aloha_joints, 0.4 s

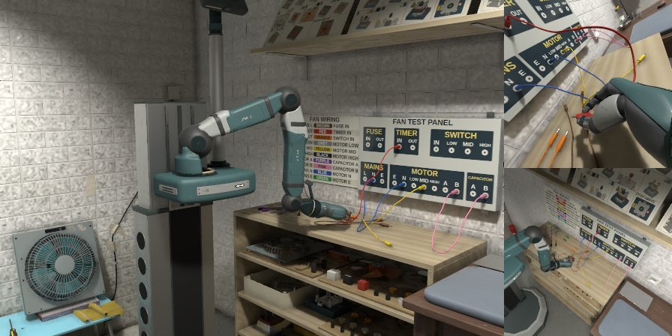R joints -66 61 122 -73 86, 257 525 54, -25 92 -30, 97 21 -15, 1, tips 16 35 124, 16 58 124, 7 45 64. Torso joints 660. Base. Camera 1320 -799 457, -77 63 -14, 64 77 -1
[-1.151, 1.060, 2.129, -1.280, 1.505, 0.01, 0.016, 0.035, 0.124, 0.016, 0.058, 0.124, 0.007, 0.045, 0.064, 0.660, 0.000, 0.000, 0.000]

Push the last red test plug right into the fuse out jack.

[-1.160, 1.087, 2.123, -1.390, 1.811, 0.00, 0.016, 0.039, 0.122, 0.017, 0.054, 0.123, 0.007, 0.045, 0.063, 0.660, 0.000, 0.000, 0.000]
